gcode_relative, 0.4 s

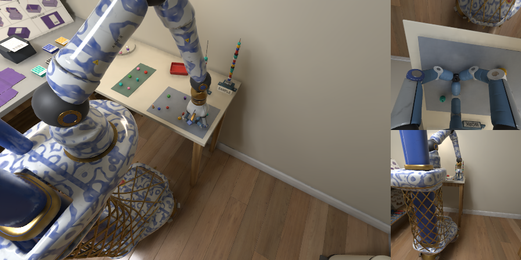R 396 -210 782, 0 -1 -100, 38 92 -1, 14, tips 0 -15 132, 13 7 132, -13 8 132. Base. Camera -58 -402 1479, 50 21 -84, 47 -88 6

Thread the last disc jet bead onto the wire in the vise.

G91 G1 X7.0 Y1.1 Z37.9 A0.0 B0.0 C0.0 S10.3
